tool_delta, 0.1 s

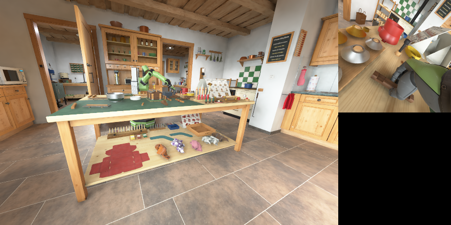R 63 211 1818, 0 100 1, 92 0 40, 15, tips 15 32 124, 24 62 125, 6 62 125, -10 40 60. Base. Camera 988, 1 27 96, 100 -2 0

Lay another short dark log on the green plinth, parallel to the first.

R500500497500500500485t502516495i498491497m500493497r500501498
